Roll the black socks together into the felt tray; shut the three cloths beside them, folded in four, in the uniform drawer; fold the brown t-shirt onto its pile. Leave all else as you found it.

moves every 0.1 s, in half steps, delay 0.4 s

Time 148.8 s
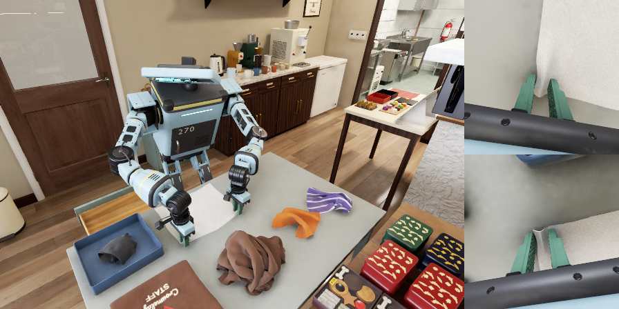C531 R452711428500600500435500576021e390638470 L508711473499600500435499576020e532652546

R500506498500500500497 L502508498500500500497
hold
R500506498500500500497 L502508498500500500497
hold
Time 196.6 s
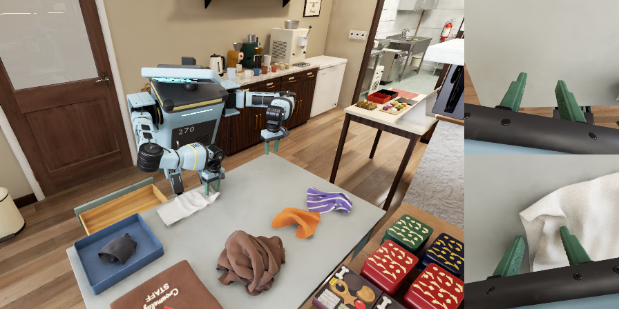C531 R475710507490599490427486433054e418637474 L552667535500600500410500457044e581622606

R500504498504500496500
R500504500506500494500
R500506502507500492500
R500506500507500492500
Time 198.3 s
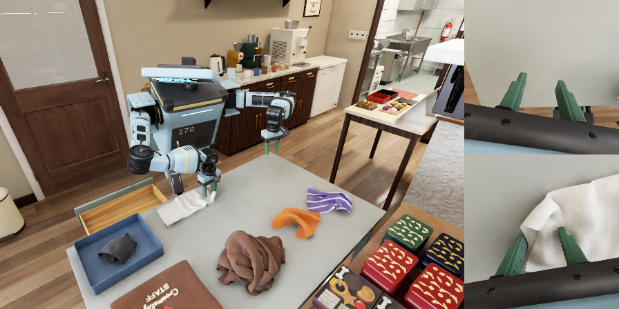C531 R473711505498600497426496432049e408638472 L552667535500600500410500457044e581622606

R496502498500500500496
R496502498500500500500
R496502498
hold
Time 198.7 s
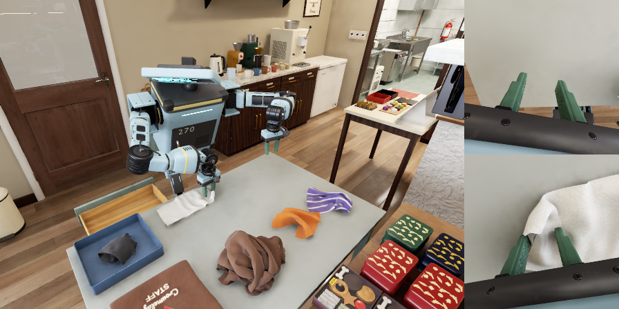C531 R472711505497600497426496432040e408638471 L552667535500600500410500457044e581622606

hold
hold
R496500496500500502494
R494500496500500502490
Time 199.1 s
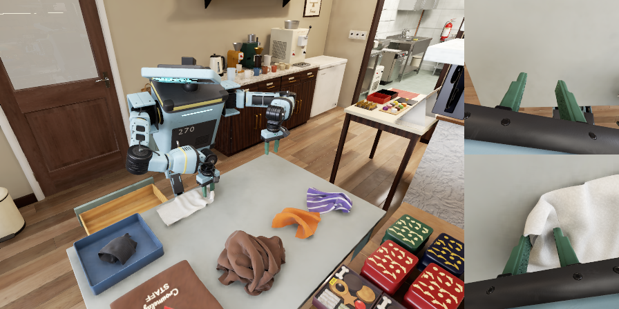C531 R471711504497600497426495432036e407638471 L552667535500600500410500457044e581622606

R494502496498500502490
R496502496498500502492
R496500496
R494500496500500502493
R494502496498500502500
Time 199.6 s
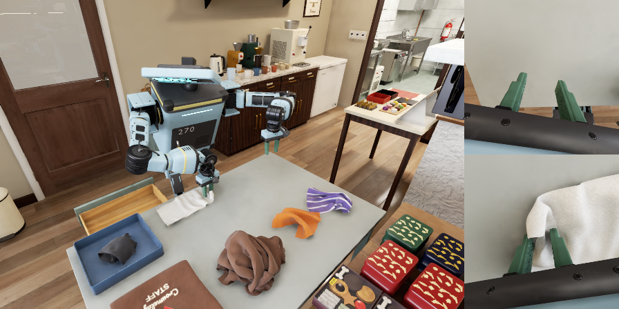C531 R471711503496600496427494432026e407638471 L552667535500600500410500457044e581622606

R494502496498500502495
R494502496
R494502496498500502495
R494502494
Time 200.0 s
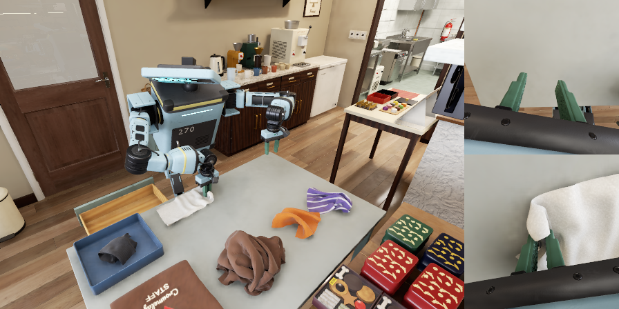C531 R470711503495600495427493432013e406637471 L552667535500600500410500457044e581622606

R494502496
hold
hold
R500502500500500502490
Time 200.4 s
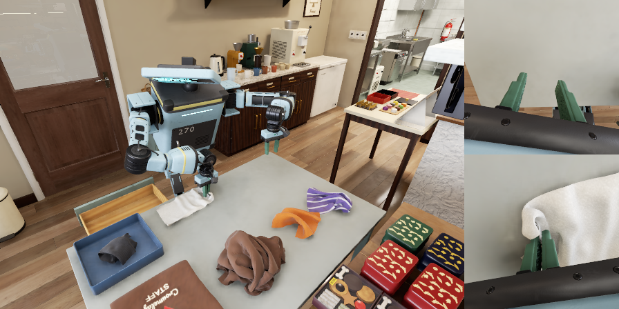C531 R469711502494600493427491432004e406637471 L552667535500600500410500457044e581622606

hold
hold
R498490498502500498500
R496476496
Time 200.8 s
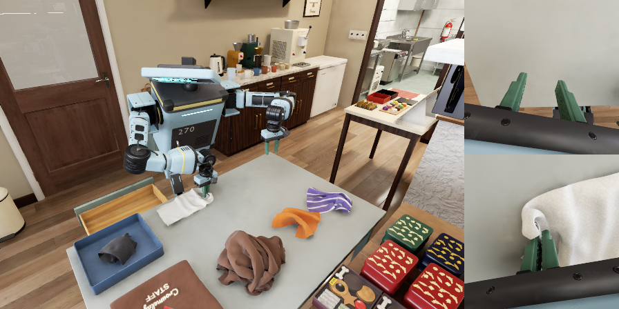C531 R468711501493600493427490433004e406637471 L552667535500600500410500457044e581622606

R494462496502500496500e483470493
R492454495502500496500e479468492
R492446493504500496500
R493444491504500496500
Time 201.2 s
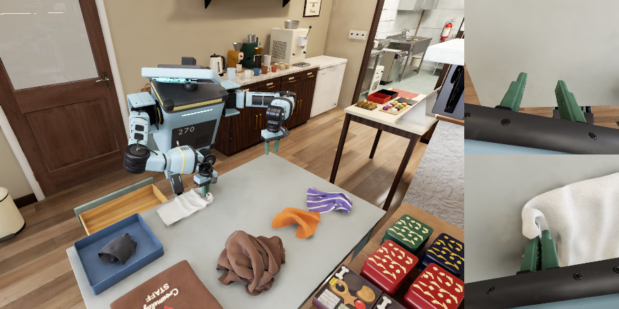C531 R468710501493600494427491433004e405636471 L552667535500600500410500457044e581622606

R491444491504500496500
R491444491504500496500
R492448493504500496500
R492452493
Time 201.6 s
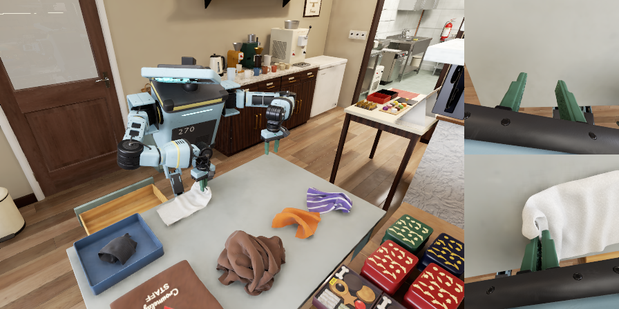C531 R466699499496600496427495432004e400630469 L552667535500600500410500457044e581622606

R494462496502500498500
R496472496e488480499
R498486498502500498500
hold
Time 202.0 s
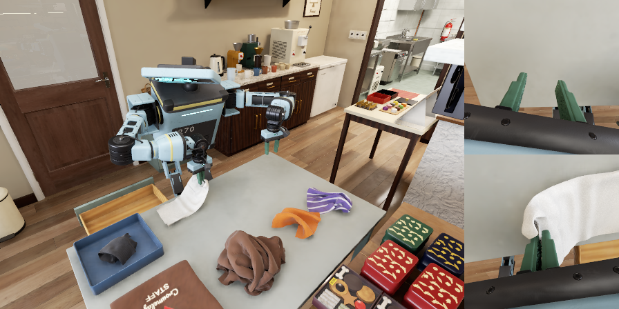C531 R464686498499600499426499432004e394624468 L552667535500600500410500457044e581622606

hold
hold
hold
R492482495
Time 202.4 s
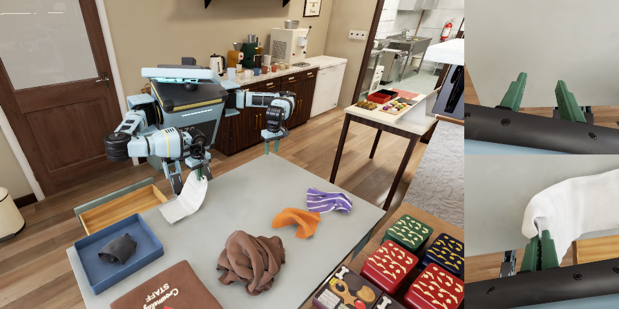C531 R463682497501600500427500432004e392621468 L552667535500600500410500457044e581623606

R485462489
R479444484
R475432482
R473424482
R469420480e461460507
R466418475e461456511
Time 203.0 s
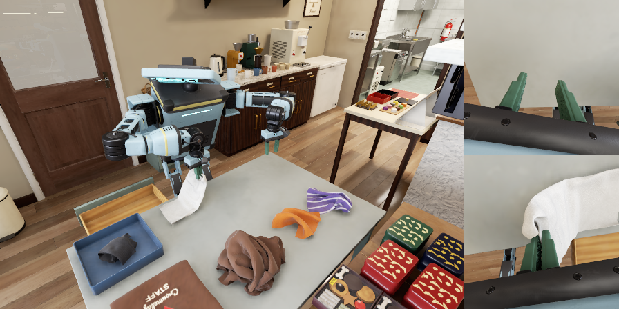C531 R461676496501600500426501432004e388618468 L552667535500600500410500457044e581623606

R464420475
R464430475
R462444475
R462456473
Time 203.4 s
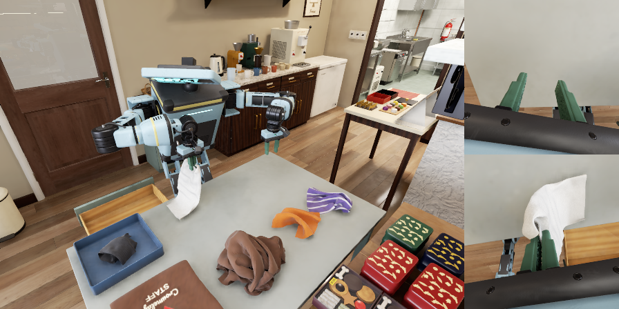C531 R455659491501600500426501432004e379609470 L552668535500600500410500457044e581623606

R460472475
R453486480
R445496486
R434500493
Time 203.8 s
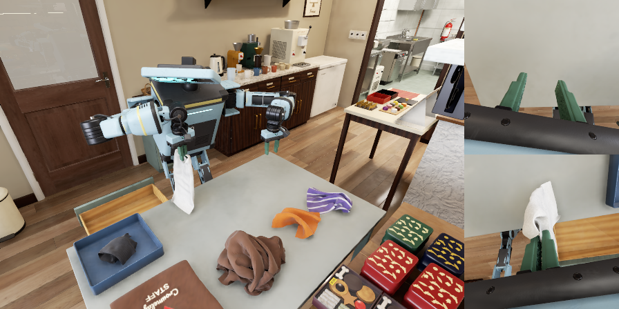C531 R446645486501600500426501432004e370605472 L552667535500600500410500457044e581622606

R426500498
R417500506
R411500509500502500500
R405500511
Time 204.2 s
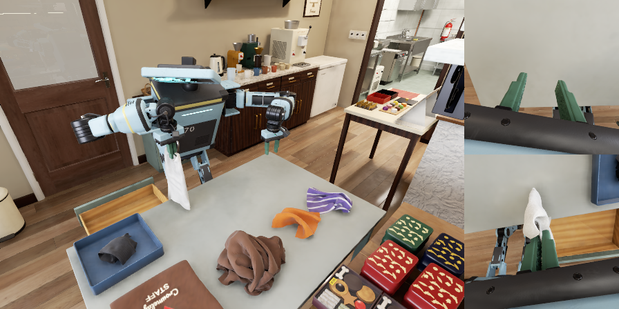C531 R435642482501600500426501432004e358607476 L552667535500600500410500457044e581622606

R405500513
R405500513
R407500511
R413500506500502502500
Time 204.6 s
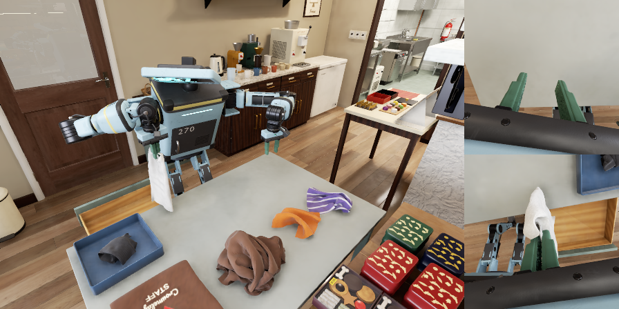C531 R416642483501600500426501433004e340612486 L552667535500600500410500457044e581622606

R420500500
R426504494
R429508489e462526557
R427516486e466530558
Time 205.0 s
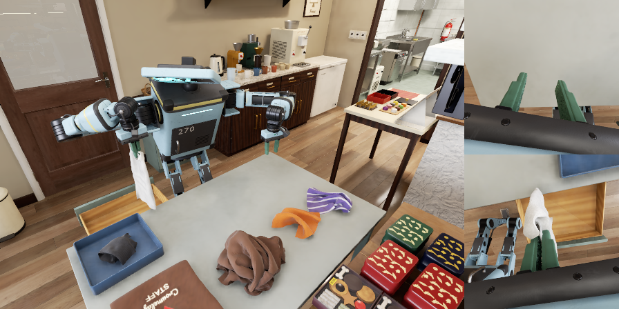C531 R395642486501600500426501433004e323618501 L552667535500600500410500457044e581622606

R427522486
R427528484500502500500
R425532484e474502574
R427534482e477488572
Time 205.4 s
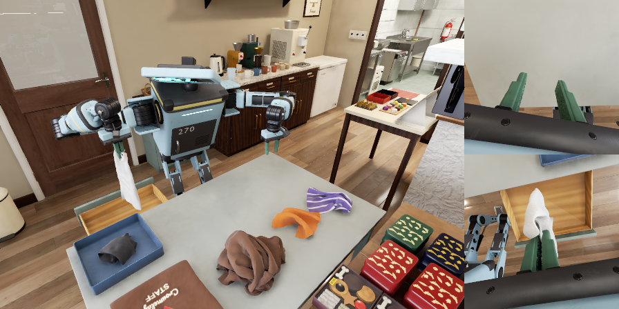C531 R381643485501600500425501434004e317622512 L552667535500600500410500457044e581622606

R429536483e481480569
R431538483e488474559
R433538483e490468555
R439538481498502500500e495470542
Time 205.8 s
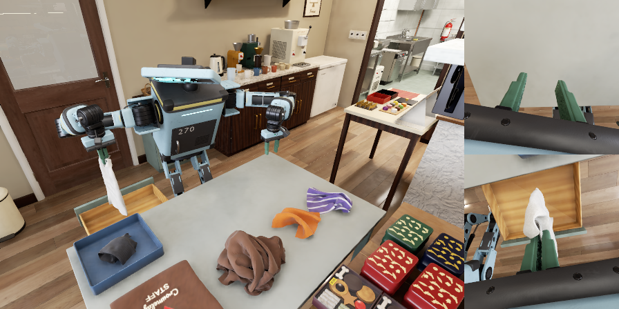C531 R364649481501600501425501434004e310626527 L552667535500600500410500457044e581622606

R443536484
R449532486
R457528489
R465524489
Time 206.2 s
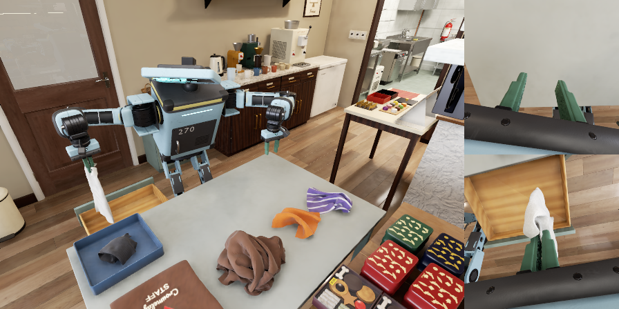C531 R347659477501600501425501434004e307619542 L552667535500600500410500457044e581623606

R473518492
R484508497
hold
hold
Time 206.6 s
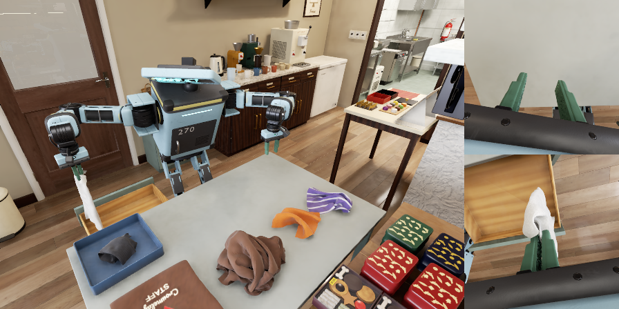C531 R337665474501600500424501435004e307618545 L552667535500600500410500457044e581623606

hold
hold
hold
hold
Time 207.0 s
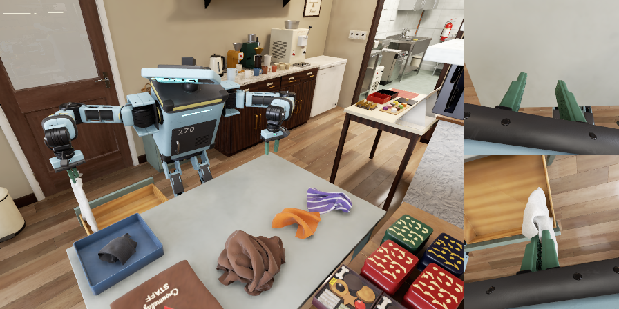C531 R334668474501600500424501435004e307618546 L552667535500600500410500457044e581623606

hold
hold
hold
hold
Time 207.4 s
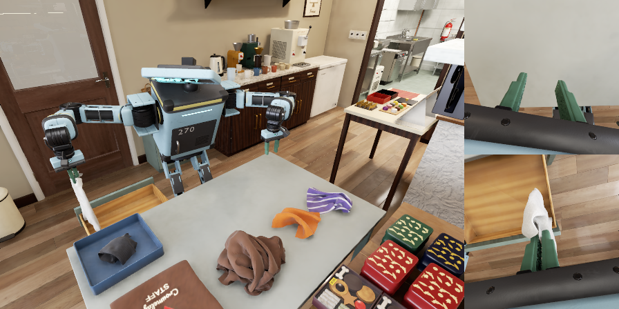C531 R334667474501600500424501435004e307618546 L552667535500600500410500457044e581623606

hold
hold
hold
hold
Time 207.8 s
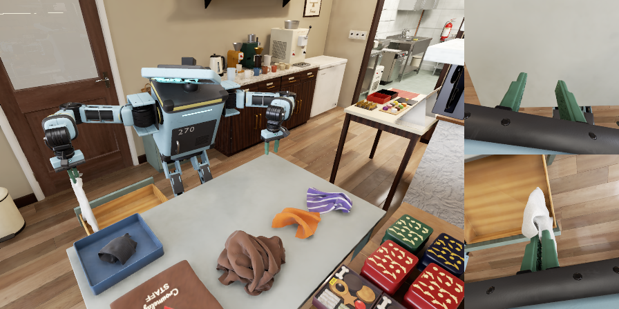C531 R334667474501600500424501435004e307618546 L552667535500600500410500457044e581623606

hold
hold
hold
R500510496500504500500
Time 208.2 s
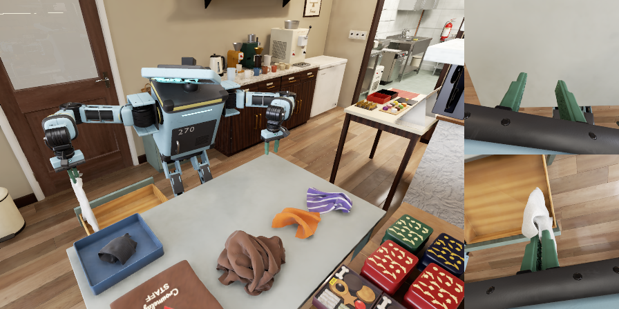C531 R334667474501600500424501435004e307618546 L552667535500600500410500457044e581623606

R501522492500510500500
R501528490500512500500
R501532488500512500500e501506488
R501532490500514502500e501506488
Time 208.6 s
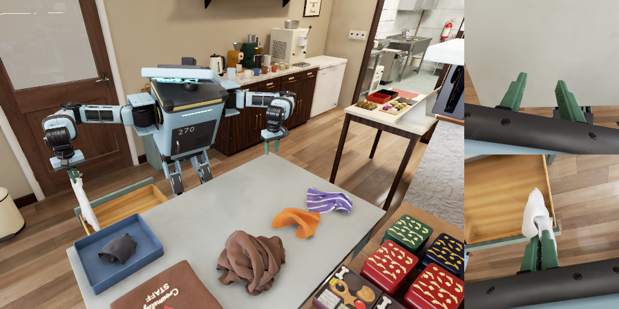C531 R334667474501600500424501435004e307618546 L552667535500600500410500457044e581623606

R502530494498512502500e500504494
R504524500498506502500
R508518505496500504500
R511516511496498506500
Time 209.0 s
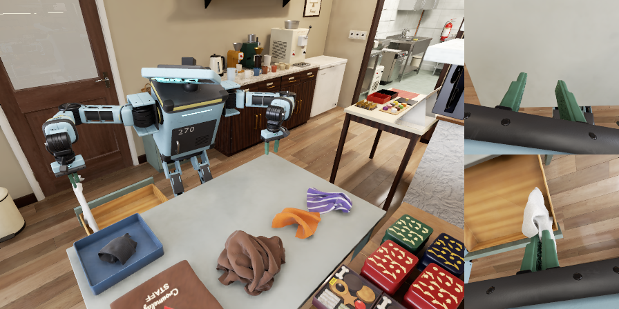C531 R334673471501600500419501441004e307619544 L552667535500600500410500457044e581623606

R517514515495498508500
R521516518495496508500
R521518520498496506500
R523522520498498504500
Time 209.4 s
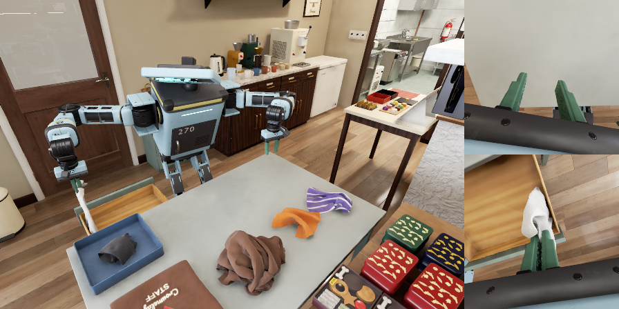C531 R335679471499600498416498445004e307619543 L552667535500600500410500457044e581622606

R524526522498496502500e500504506
R526530524498494502500e500506506
R528532524498496502500e500502500
R530534526498496502500e502500494
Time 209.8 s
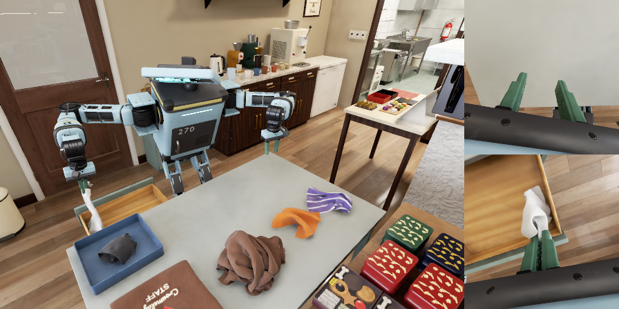C531 R339683475493600495418492443003e307618545 L552667535500600500410500457044e581622606

R530536526498496502500e503502492
R530536526498496502500
R528534524498496502500
R528534524500496500500
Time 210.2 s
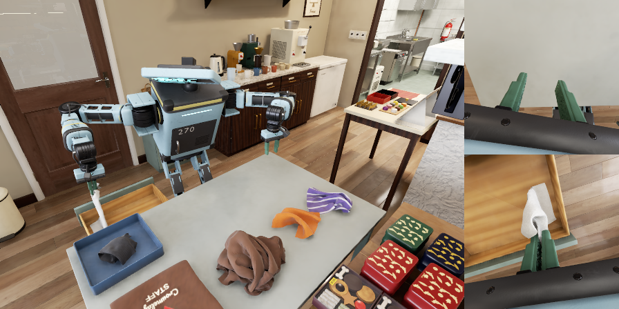C531 R346690480491599493420489441003e307618545 L552667535501600500410500457044e581622606

R528536524502496498500
R528536526504498498500
R528536526504498496500
R526534522502498496500e501510482
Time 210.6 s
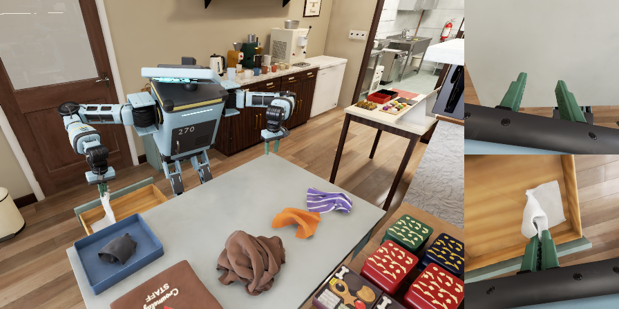C531 R351697485490599491422487438003e307618544 L552667535500600500410500457044e581622606

R524530522502498498500e503514480
R521524518502498498500
R515518513
R508510507500500498500
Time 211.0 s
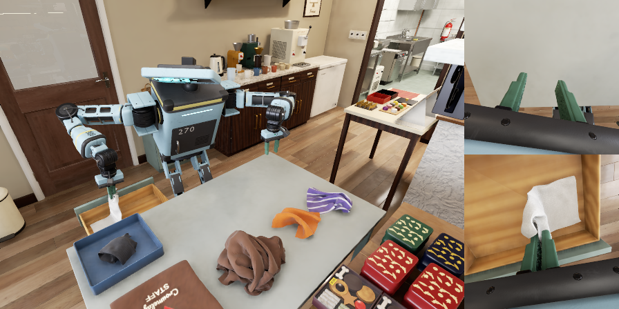C531 R359706491492599494424490436003e308620538 L552667535500600500410500457044e581622606

hold
hold
hold
hold
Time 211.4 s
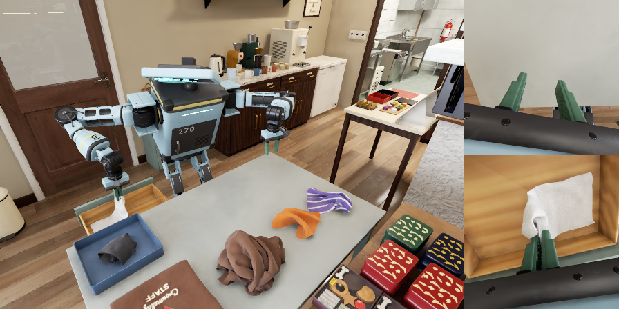C531 R363711495493600494424491435003e308621535 L552667535500600500410500457044e581622606

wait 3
R494506496504498496500
R489510489509498491500
R483514485511500487500
R479518482513502483500
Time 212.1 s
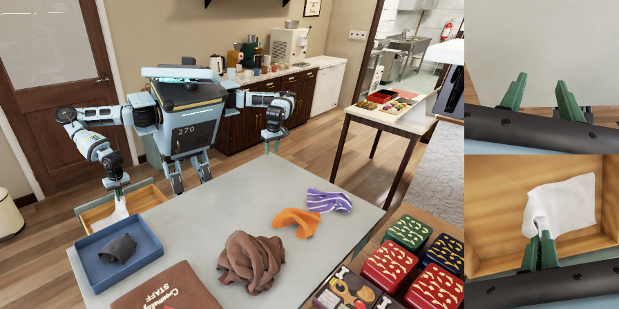C531 R363711495494600494424492435003e308621535 L552667535500600500410500457044e581622606

R477518480513500483500
R479518480513500483500
R481520481511500485500
R483520481511500487500
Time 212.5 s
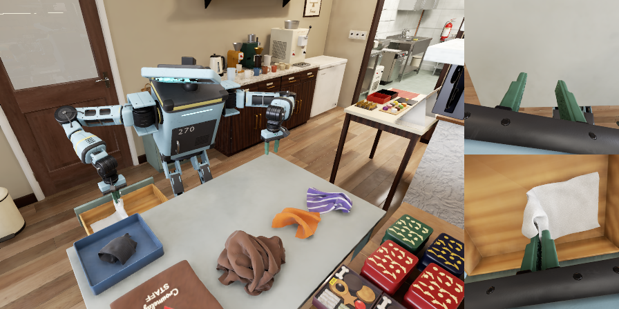C531 R360714492502600501424502435004e308620535 L552667535500600500410500457044e581622606

R485522481511500489500
R487524481511500489500
R489524481509500487500
R487524481509500489500
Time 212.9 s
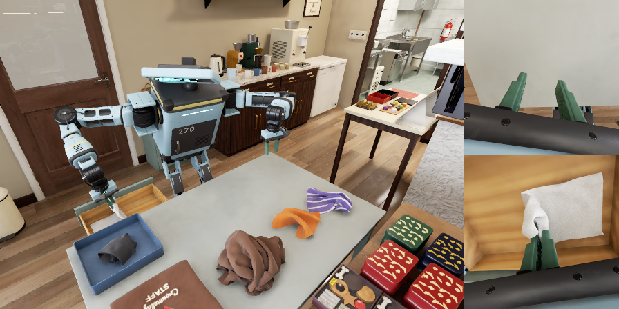C531 R355719488515598512426520436003e309621532 L552667535500600500410500457044e581622606

R485524481509500489500e508518475
R485526483511500489500e510516471
R483526485511500489500e517508459
R481528485511500489500e522504451
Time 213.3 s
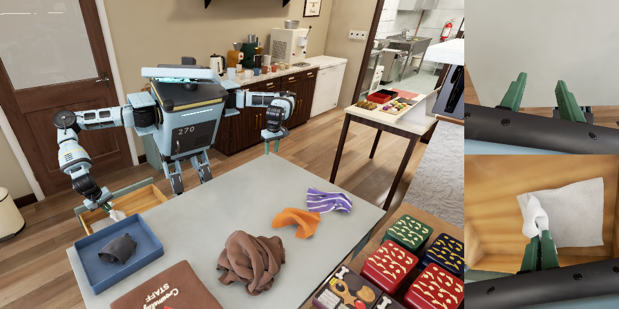C531 R353723484523595519428530438003e310623527 L552667535500600500410500457044e581622606

R479530484511500489500e524506446
R479530482509500489500e528510444
R481530483509500489500
R483528483509500491500
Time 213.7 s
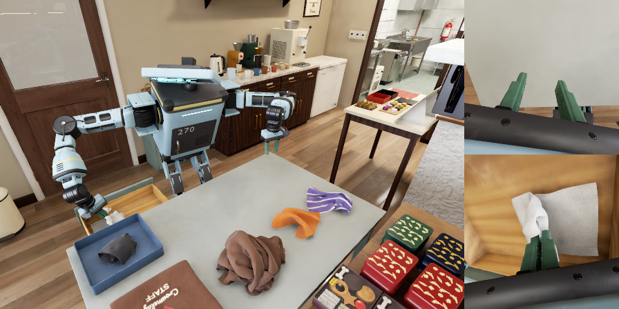C531 R349729480531591527431541440004e313626520 L552667535500600500410500457044e581623606

R485524487507500492500
R489518491504500494500
R494508496502500496500
R498502500
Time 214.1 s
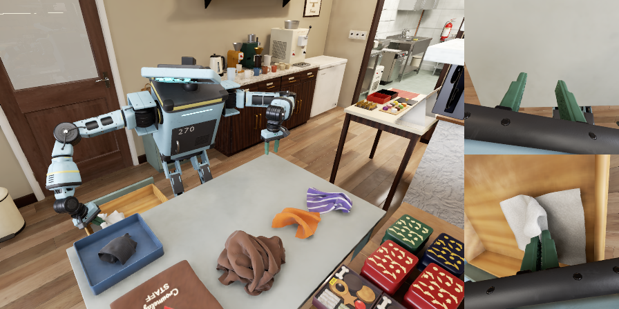C531 R345736477539586534435552444004e319628508 L552667535501600500410500457044e581622606

hold
R500500500
R500500500502502500515
R500500500502500500506
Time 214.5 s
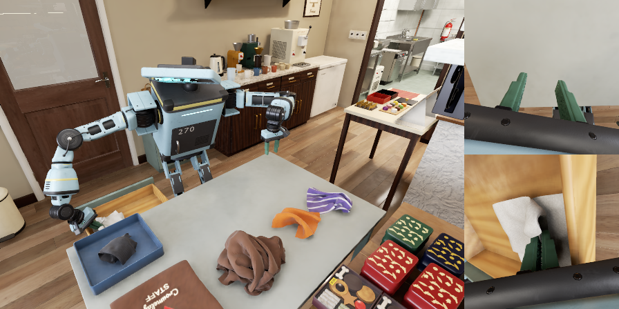C531 R343739475542583536437556445004e324631501 L552667535500600500410500457044e581622606

hold
R500498498
R500498498500500498497
R500500500
R498500502500500500512
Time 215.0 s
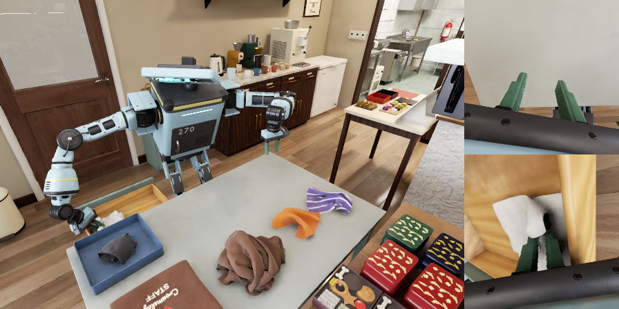C531 R343739475542583537437556446011e324631501 L552667535500600500410500457044e581622606

hold
R498498498500500500519
R498498498
R496496494
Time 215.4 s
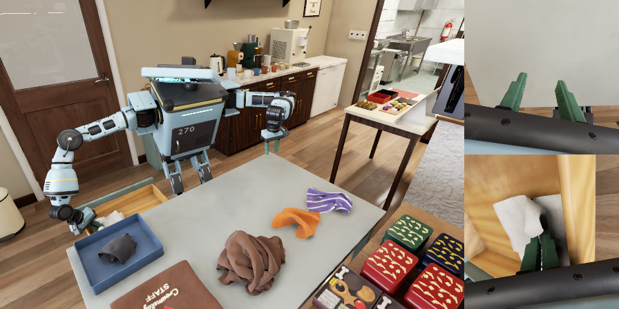C531 R343739475543583537438557446004e324632501 L552667535500600500410500457044e581622606

R492490493498500502500
R491482491496500504500
R489472489496500506500
R489464489493500508503
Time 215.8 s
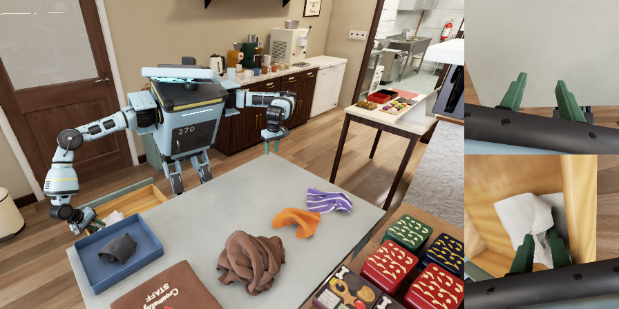C531 R343738475543583537437556446023e324631501 L553667536500600500410500457044e581622606

R487458489491500511500
R487454489491500511500e475474540 Le500500498
R487456489491500511500
R487460491491500509500
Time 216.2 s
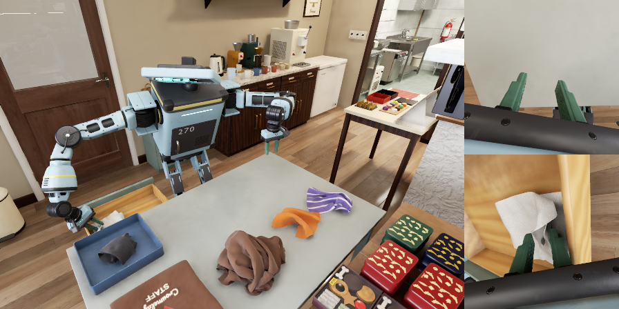C531 R341733473540585534435552444024e320628507 L552667535500600500410500457044e581622606

R491466489491500507500
R492474493496500506500
R496486498498500504500
hold
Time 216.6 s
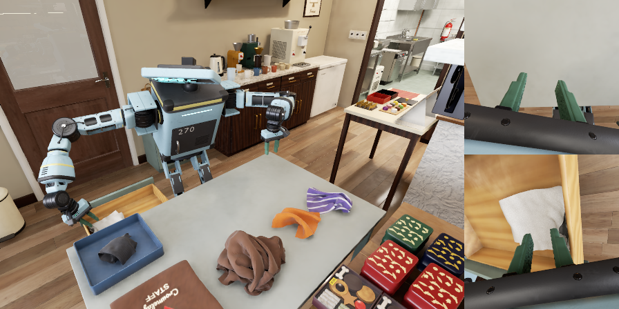C531 R338725471533590528431543441027e316624513 L552667535500600500410500457044e581622606

R500500500
hold
R502498502500500500504
R503486508498500502500
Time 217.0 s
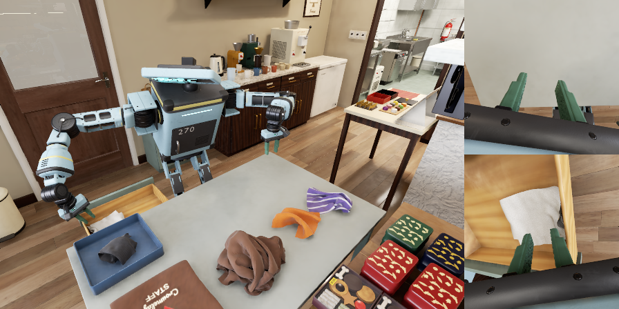C531 R336719469529593524430537440027e314622517 L552667535500600500410500457044e581622606

R507472517496500506504
R510458525493500508500
R512448529491500509504
R514440533489500511500e483472565
R515434535489500513504e487470565
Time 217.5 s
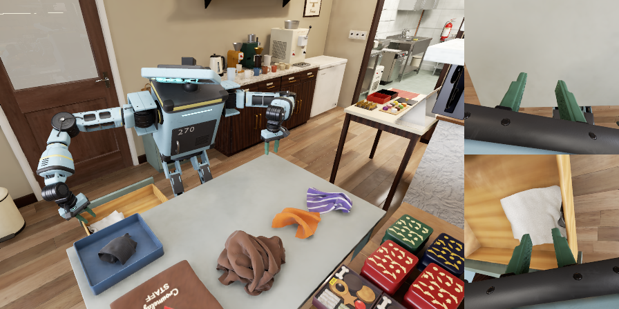C531 R337718470528593523429536439031e313621519 L552667535500600500410500457044e581622606

R515430537489500513500e491468566
R515432539489500513504e495470564
R517432539489500513500e500472558
R515436537491498513504e500472558
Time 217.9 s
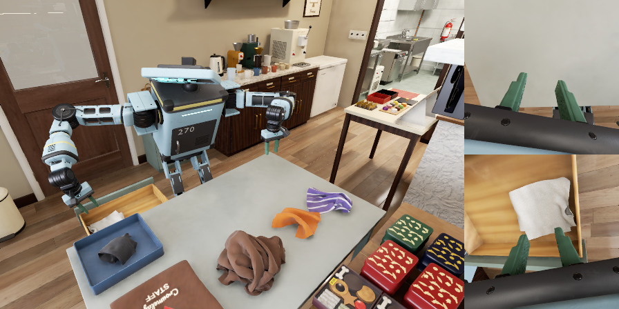C531 R339707476521596517427527437039e309615531 L552667535500600500410500457044e581622606

R514440533491498511500
R512448529493500510504
R508458523493500508500
R507468517496500506500
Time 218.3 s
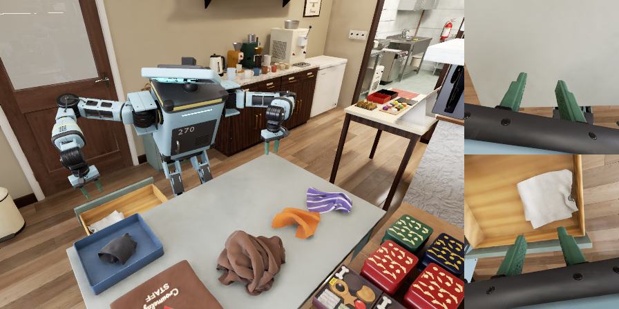C531 R343690486509599507424511435052e308606549 L552667535500600500410500457044e581622606

R505484510
R502496504500500500500
hold
hold
